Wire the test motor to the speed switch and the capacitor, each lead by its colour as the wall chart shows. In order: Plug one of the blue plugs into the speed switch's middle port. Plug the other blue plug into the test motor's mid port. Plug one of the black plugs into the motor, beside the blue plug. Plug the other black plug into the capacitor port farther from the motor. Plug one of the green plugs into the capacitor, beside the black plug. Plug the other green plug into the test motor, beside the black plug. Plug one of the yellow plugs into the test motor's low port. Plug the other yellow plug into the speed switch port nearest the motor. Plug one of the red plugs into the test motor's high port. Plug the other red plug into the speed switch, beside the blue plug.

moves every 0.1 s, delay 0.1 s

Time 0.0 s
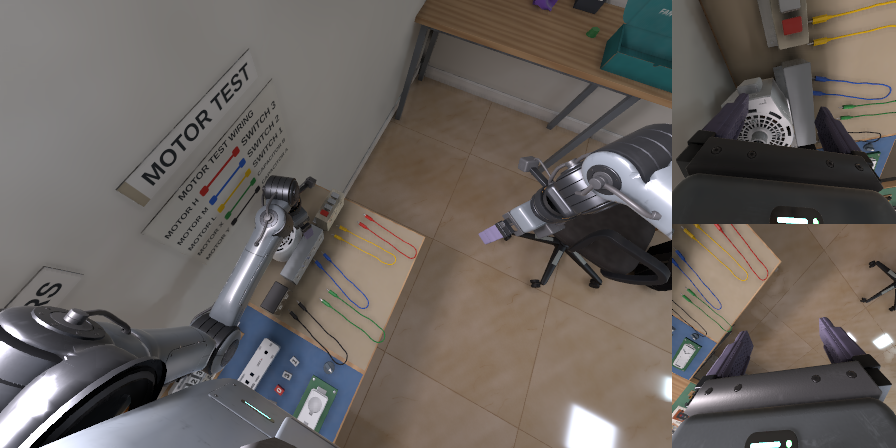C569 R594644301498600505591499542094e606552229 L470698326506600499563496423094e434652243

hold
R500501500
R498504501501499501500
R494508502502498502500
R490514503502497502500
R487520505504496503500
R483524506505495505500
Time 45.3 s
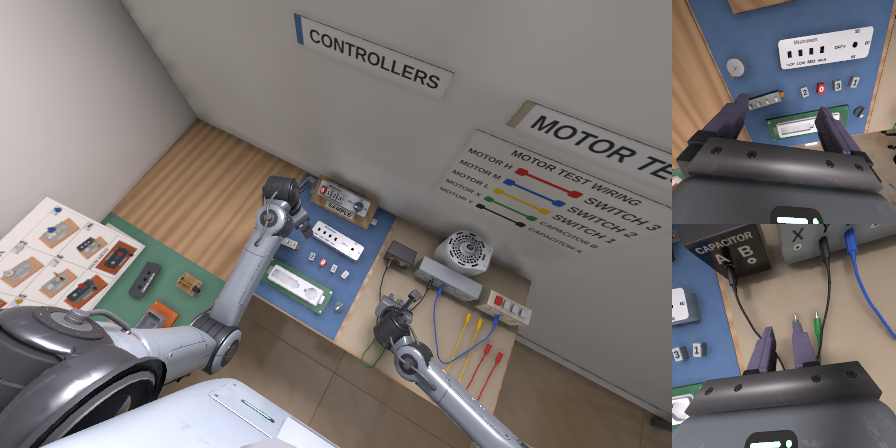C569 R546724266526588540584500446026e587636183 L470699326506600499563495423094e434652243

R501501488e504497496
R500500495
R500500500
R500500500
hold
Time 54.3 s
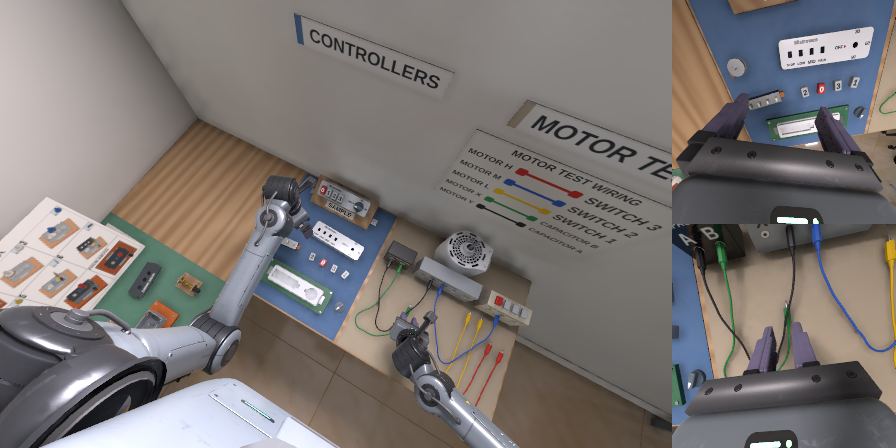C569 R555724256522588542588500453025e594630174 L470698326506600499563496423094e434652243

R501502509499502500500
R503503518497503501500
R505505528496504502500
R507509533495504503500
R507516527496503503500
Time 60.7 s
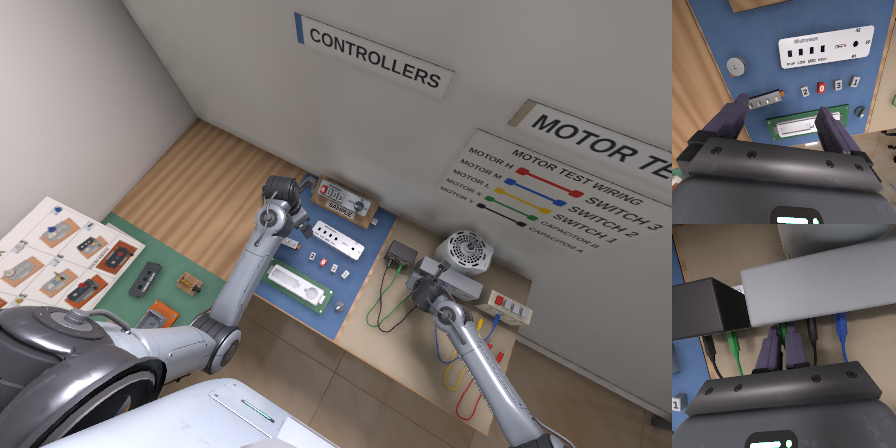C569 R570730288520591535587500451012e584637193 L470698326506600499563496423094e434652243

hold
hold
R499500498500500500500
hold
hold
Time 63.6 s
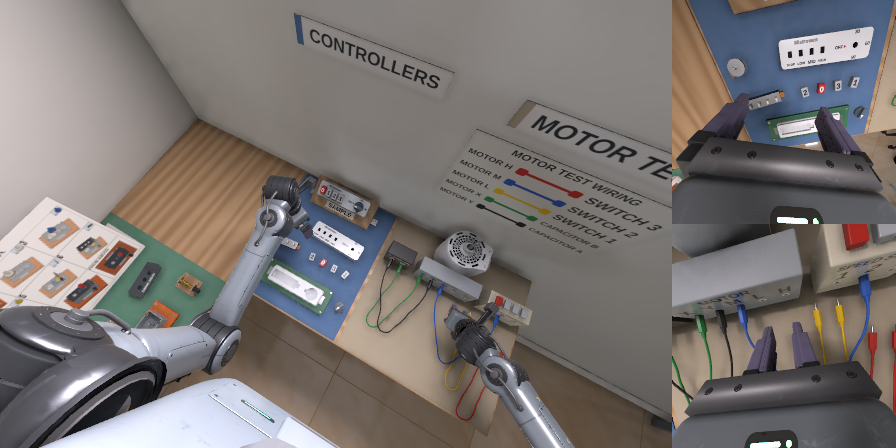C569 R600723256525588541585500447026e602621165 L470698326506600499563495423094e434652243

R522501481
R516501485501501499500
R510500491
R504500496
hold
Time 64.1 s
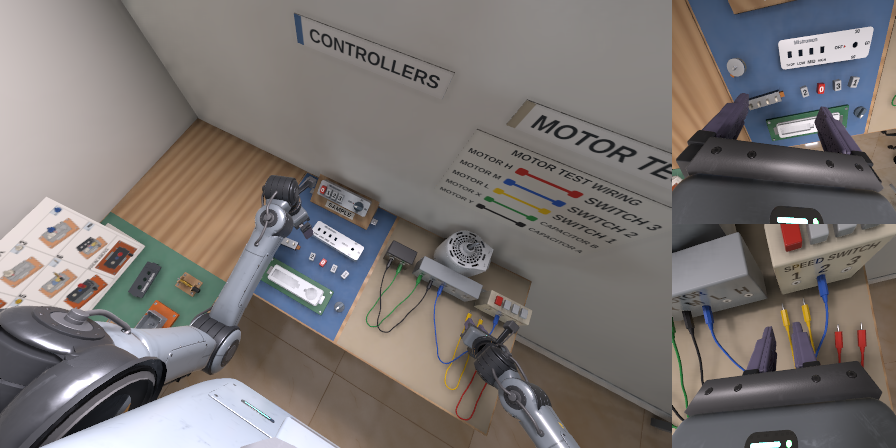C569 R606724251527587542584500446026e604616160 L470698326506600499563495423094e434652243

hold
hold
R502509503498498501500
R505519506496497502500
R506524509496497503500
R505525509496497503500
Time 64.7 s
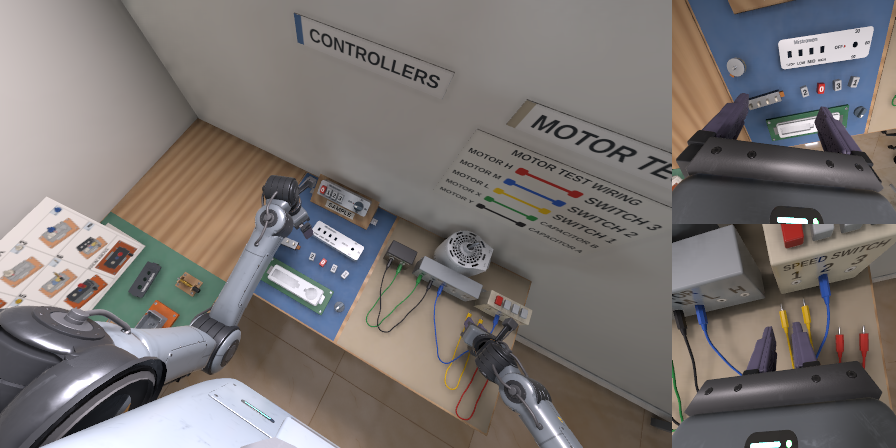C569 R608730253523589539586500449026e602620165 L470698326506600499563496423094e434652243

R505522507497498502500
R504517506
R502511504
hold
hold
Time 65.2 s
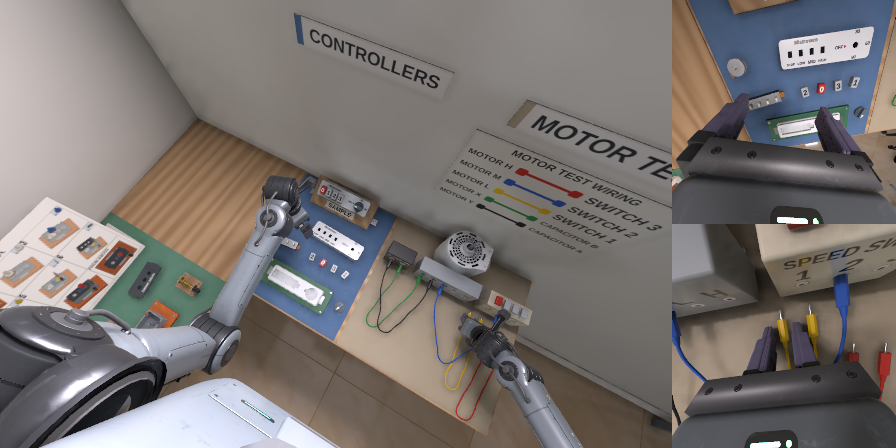C569 R609738256520591537587500451026e599625172 L470698326506600499563496423094e434652243

R501500500500500500475
hold
R500500500
hold
hold
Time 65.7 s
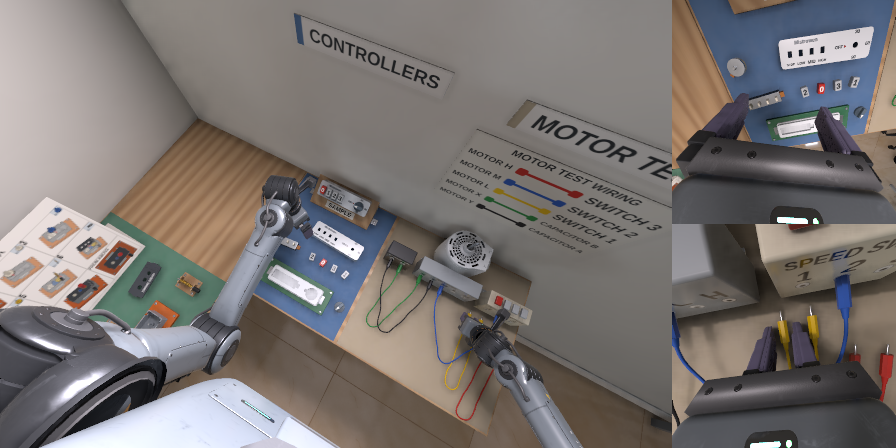C569 R609738256520591537587500451013e599625172 L470698326506600499563496423094e434652243

hold
hold
hold
R499490499
R497480500
R486478507
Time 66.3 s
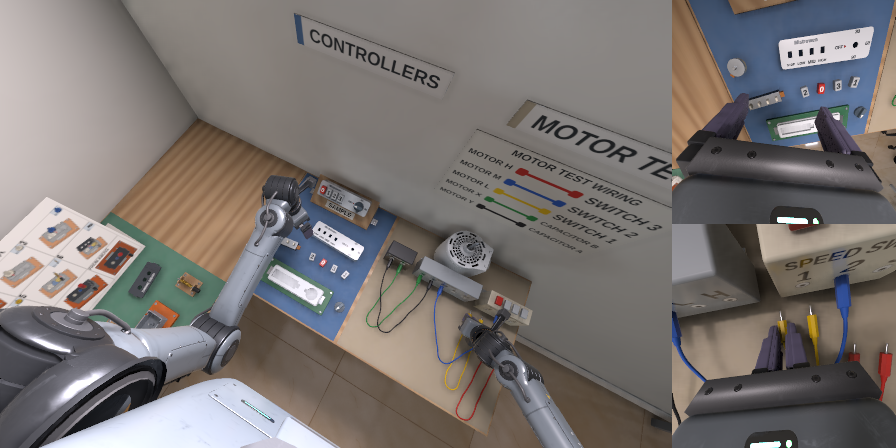C569 R609735256520591537587500451012e601623170 L470698326506600499563496423094e434652243

R473482516
R466490522
R467497522
R473501517
R481502511
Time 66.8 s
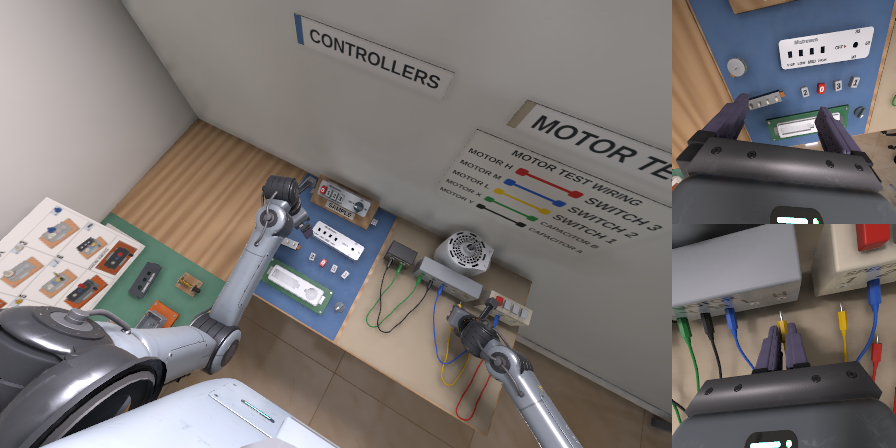C569 R594729265520591537587500451012e598626174 L470698326506600499563496423094e434652243

R490501506
hold
hold
hold
hold
R502500504e497503501
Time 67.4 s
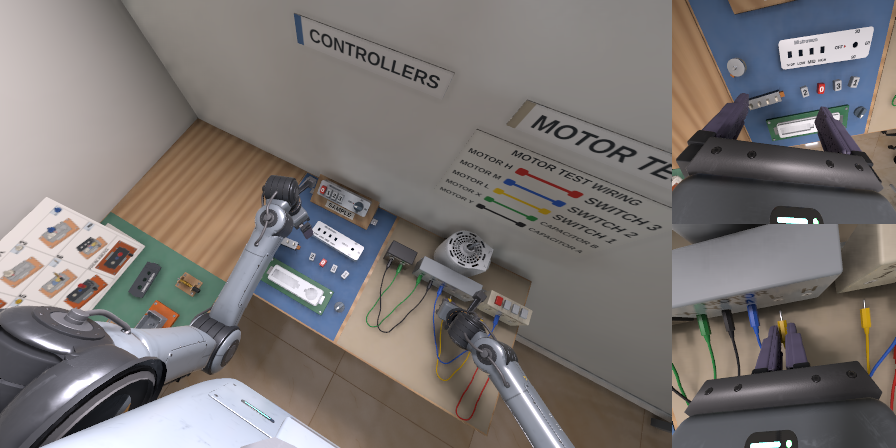C569 R591730267520591537587500451012e597627175 L470698326506600499563496423094e434652243

R504500508
R505500509
R505500508
R504500508
R504499509501500499500
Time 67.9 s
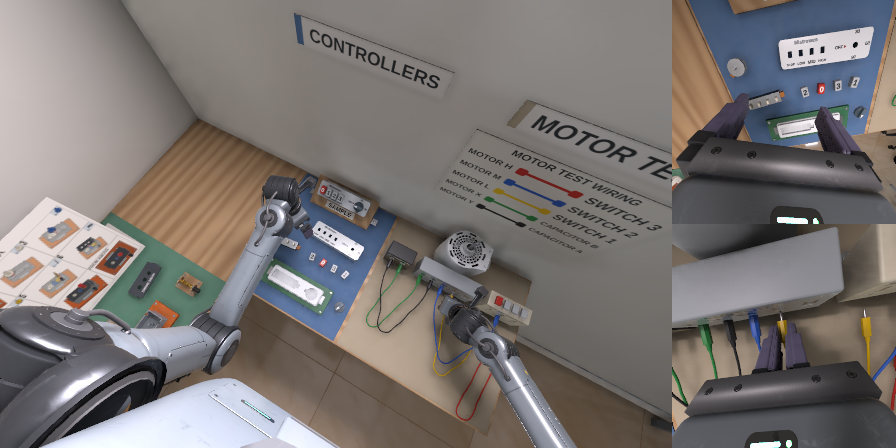C569 R593730271520591536587500451012e596629178 L470698326506600499563496423094e434652243

R506497510
R507496513502500499500
R508495514503500499500
R510494518505501498500
R512493521
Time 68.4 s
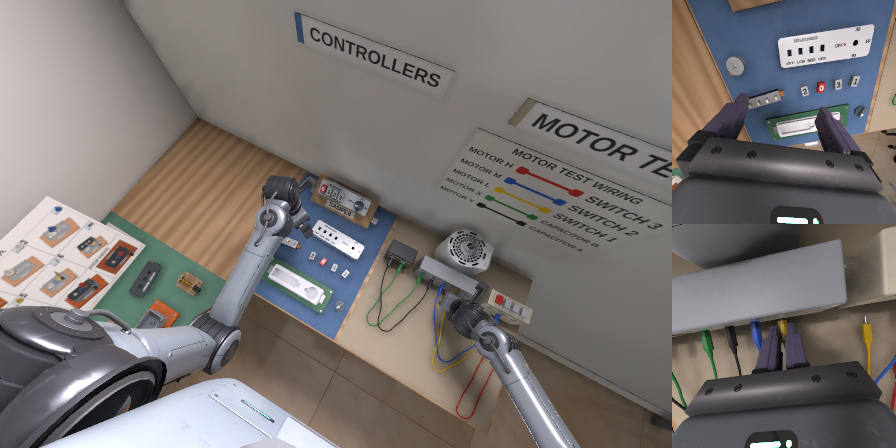C569 R594730273520591537588500452012e596629181 L470698326506600499563495423094e434652243

R512492521505501497500
R512492521
R511492519
R508493513504501499500
R504495507503501500500
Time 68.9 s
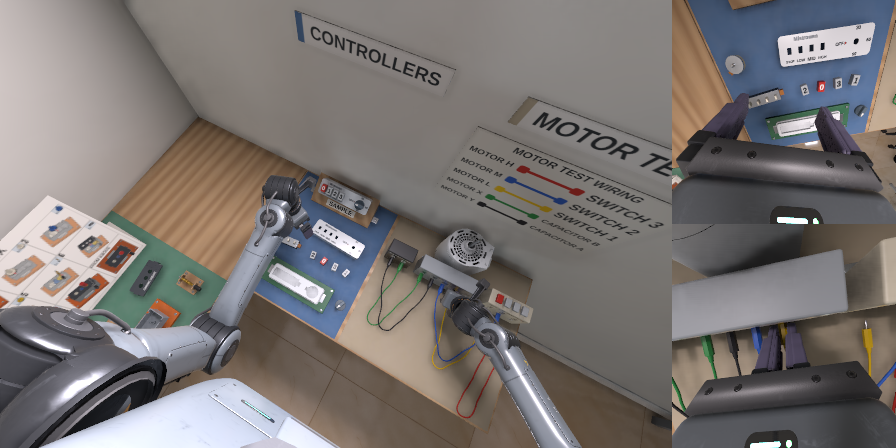C569 R595730274521590537587499451012e596629182 L469699326506600499563495423094e434651243

R501498502501501500500
R498500497500500500500
R498500496500500501500
hold
R498501497499500500500
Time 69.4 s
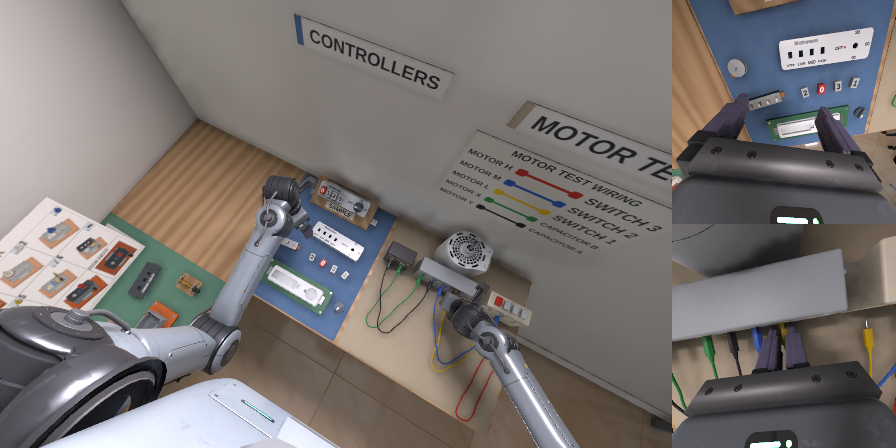C569 R594730274520590537587501451012e596629180 L470698326506600499563496423094e434652243

hold
hold
R500500499500500500500
hold
hold
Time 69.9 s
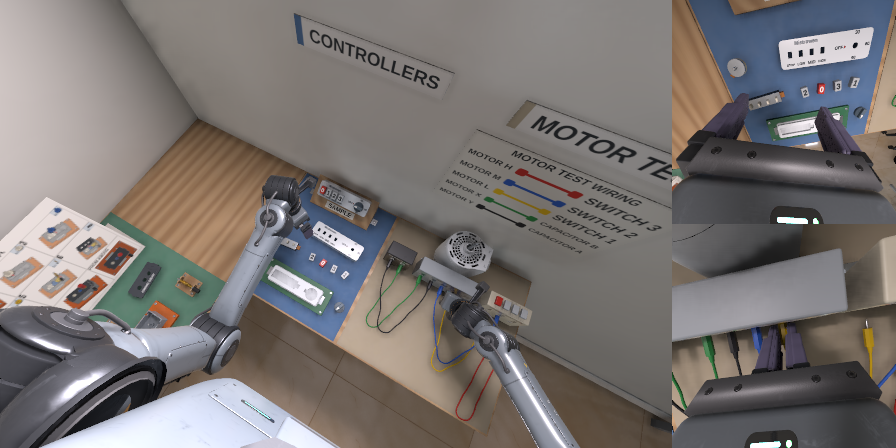C569 R594730274521590537587500451012e596629180 L470698326506600499563496423094e434652243

hold
R500500499500500500514
hold
hold
hold
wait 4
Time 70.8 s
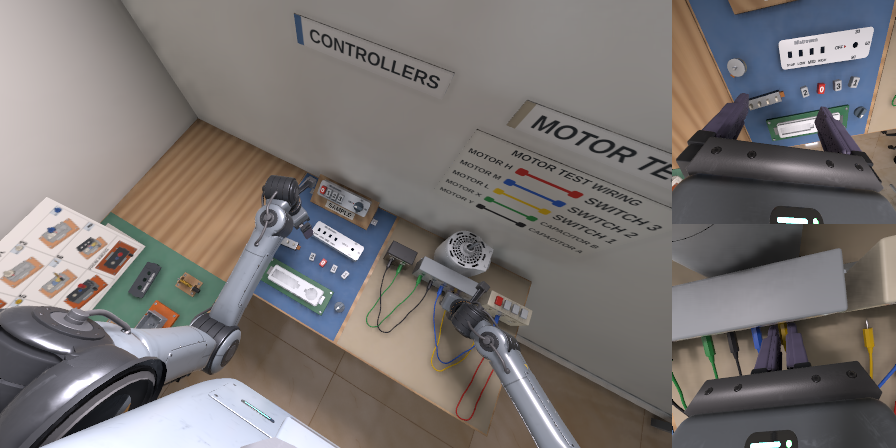C569 R594730273521590537587500451026e596629180 L470698326506600499563496423094e434652243

R499499500
R498493497499500500500
R499485493
R508483484501500500500
R519486473502500499500
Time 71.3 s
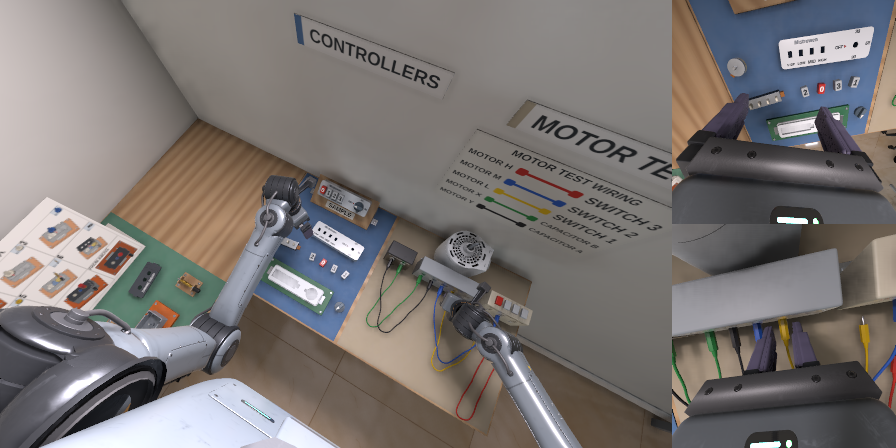C569 R595725270521590538587500451026e599626176 L470698326506600499563496423094e434652243

R527493464503501498500
R530498463504501498500
R529501465503500498500
R525502470503500498500
R520502476
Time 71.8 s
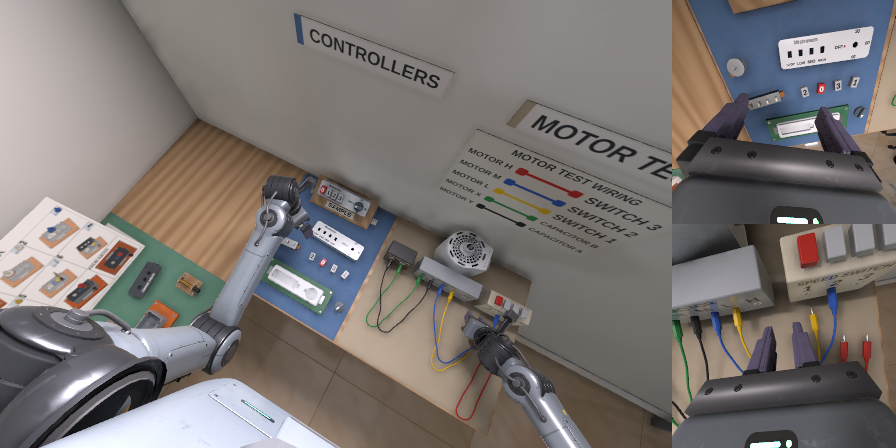C569 R609723253524588542587500450026e605615161 L470698326506600499563495423094e434652243

R514501482502500499500
R508500491
R503500497
hold
hold
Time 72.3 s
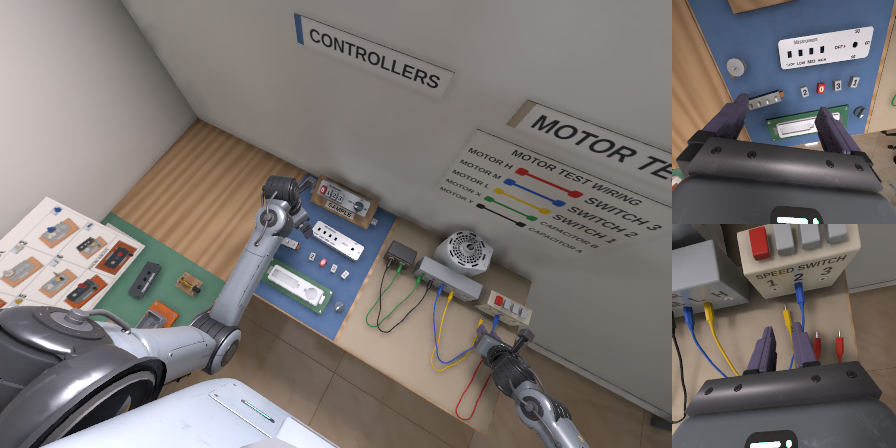C569 R614724246525586544587500450026e606612158 L470698326506600499563496423094e434652243

hold
R501503502498499501500
R501506504496498502500
R503511508495497503500
R504516509495497503500
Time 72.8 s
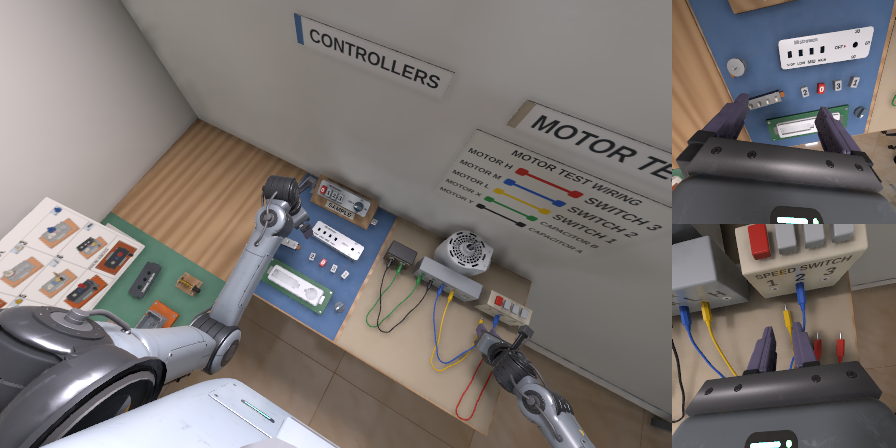C569 R615727248521589540588500453026e606614161 L470698326506600499563496423094e434652243

R504520510497498502500
R504521508
R506515503
R508508499
R507508498
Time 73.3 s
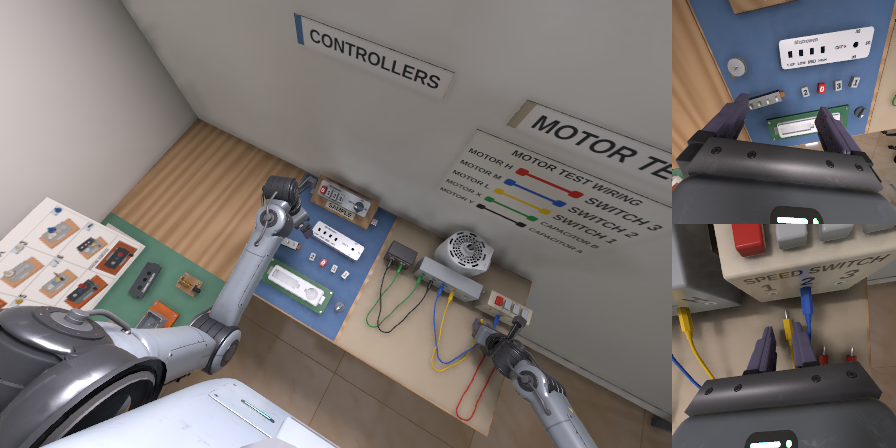C569 R618735251519590538589500454025e603620168 L470698326506600499563496423094e434652243

R502510500
R500509500
R501505499
hold
R501501499499500500475
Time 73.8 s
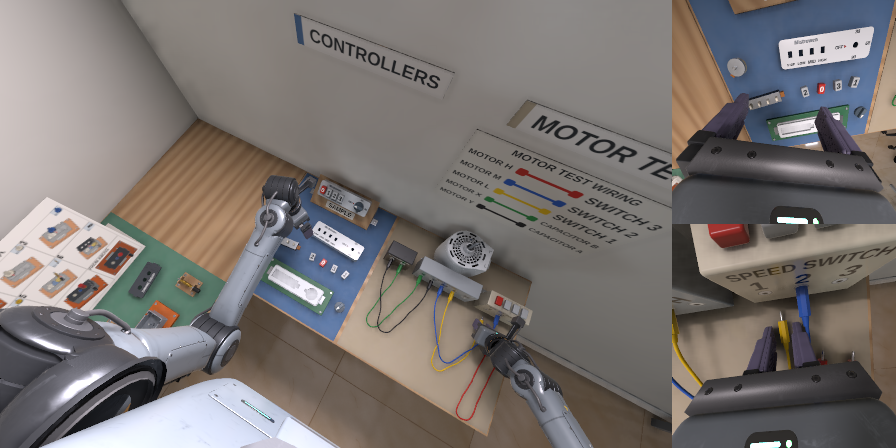C569 R618738251520590538589500454025e602622169 L470698326506600499563496423094e434652243

hold
hold
hold
hold
hold
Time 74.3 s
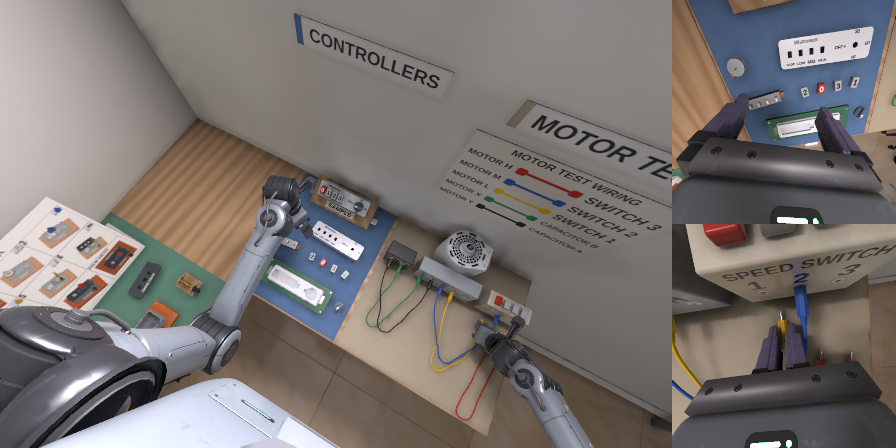C569 R619738251520591538589500454011e602622169 L470698326506600499563496423094e434652243

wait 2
R500492500
R499482499
R499471498
R498467499
R495478503500502500500
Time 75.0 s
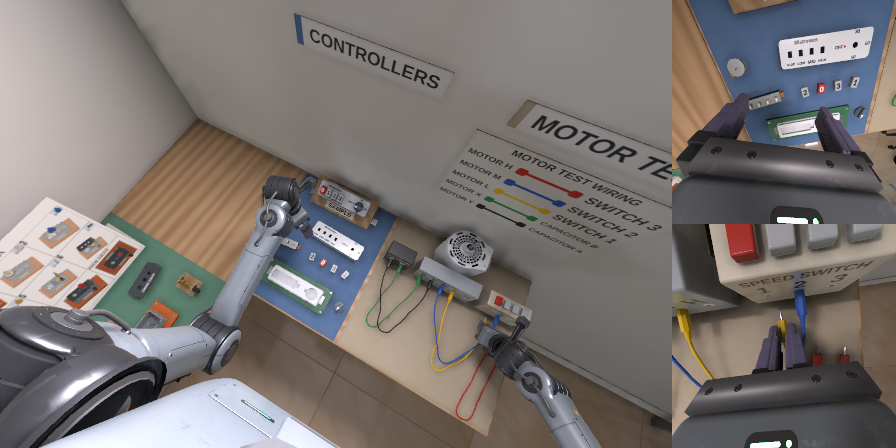C569 R618727250520591538589500454011e606615164 L470698326506600499563495423094e434652243

R492495506500503500500
R493508507
R499513505500501500500
R502510502
hold
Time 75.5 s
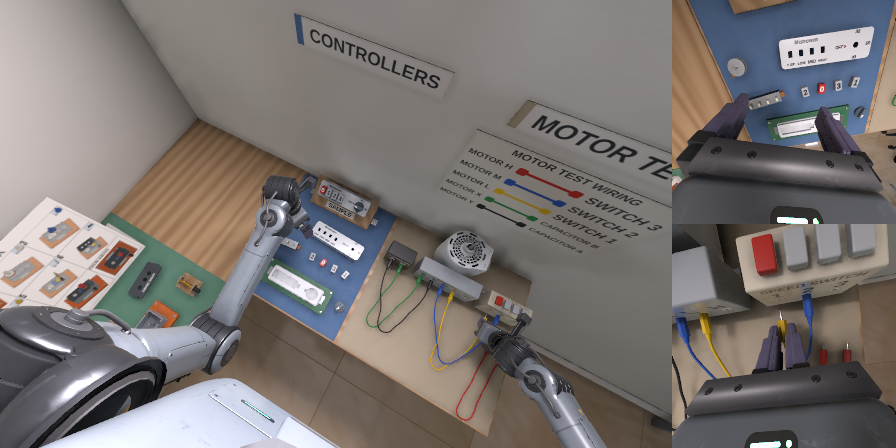C569 R616729253521591537587500451011e604618167 L470698326506600499563496423094e434652243

R500501500
hold
hold
hold
R502500504
R504500507
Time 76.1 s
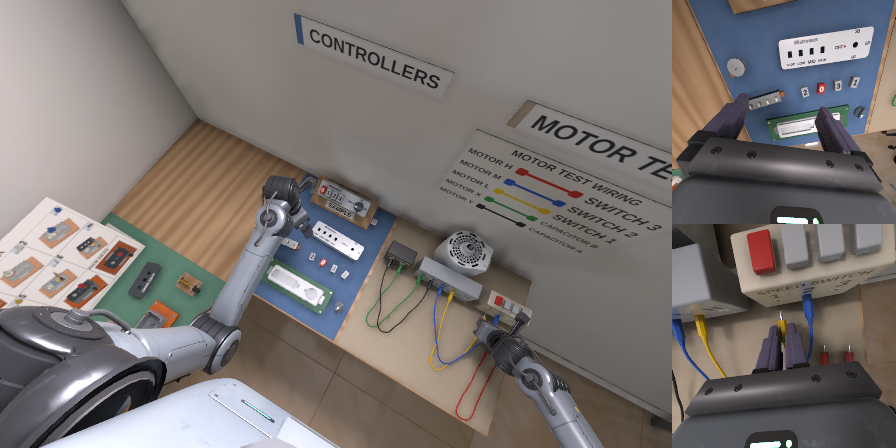C569 R617730253521591537587500451011e604618167 L470698326506600499563496423094e434652243

R504500509
R504500508
R504499507501500500500
R505498508
R506497510502500499500
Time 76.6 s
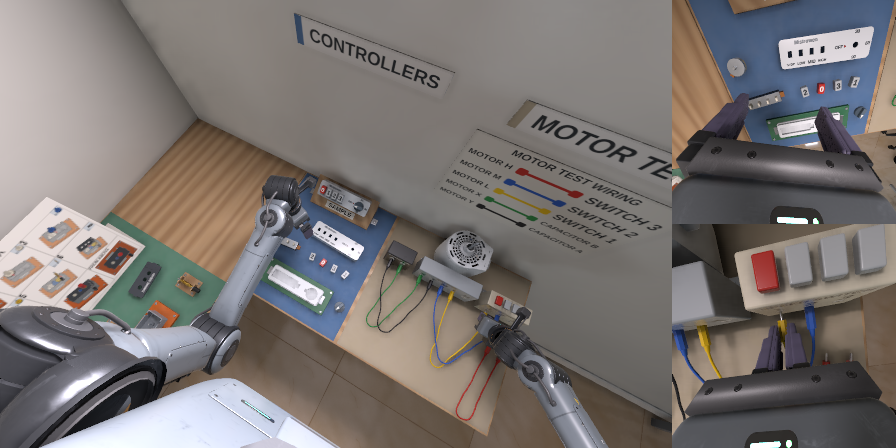C569 R618730257521591537587500451011e604619170 L470698326506600499563496423094e434652243

R507496513
R508496514503501498500
R510495518504501498500
R512493520505500498500
R513492522505500498500
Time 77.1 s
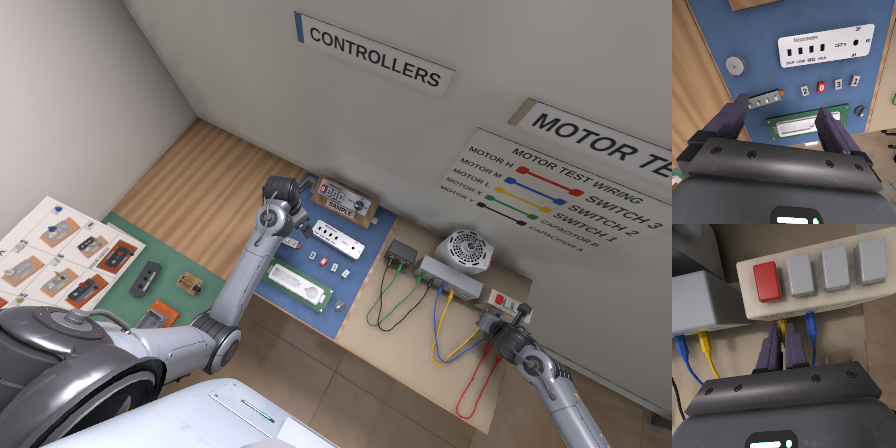C569 R620730259521590537587500451011e604620173 L470698326506600499563495423094e434651243

R512491521505501497500
R511492520
R509493514505501498500
R505494508504500499500
R502497503502500500500
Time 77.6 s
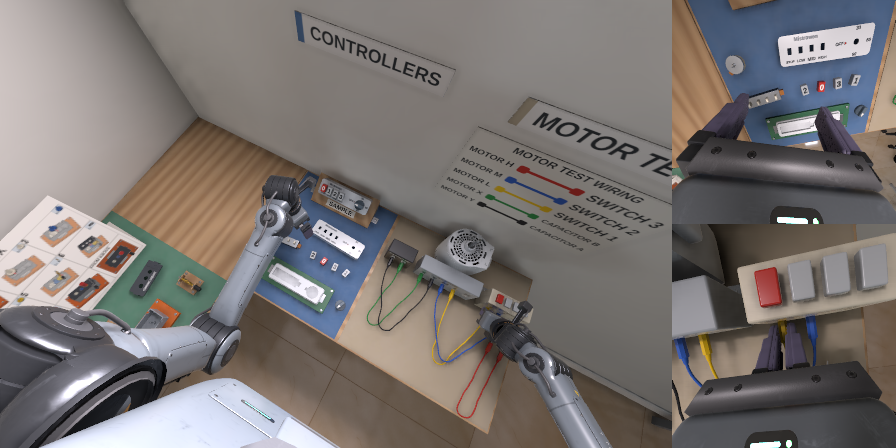C569 R620730259521590538587500451011e604620172 L470698326506600499563495423094e434652243

R499499498500500500500
R498500497500500500500
hold
hold
R500500499500500500500
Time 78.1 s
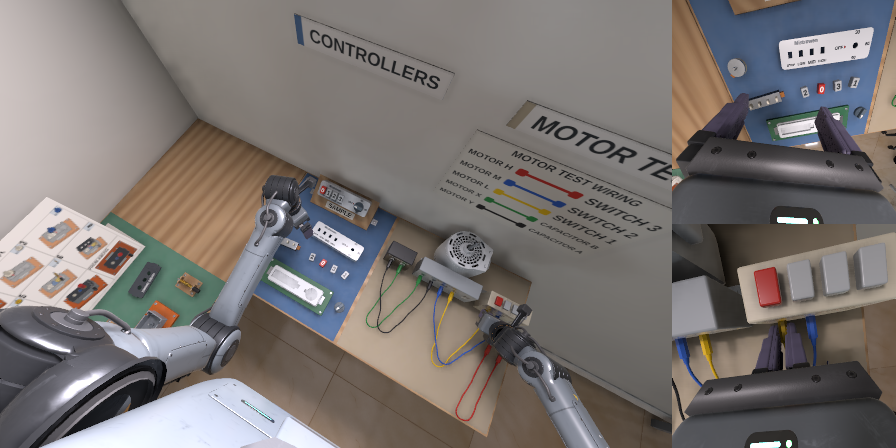C569 R620730259521590538587500451011e603620171 L470698326506600499563496423094e434652243

hold
hold
hold
R500500500
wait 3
R500500499500500500514
hold
hold
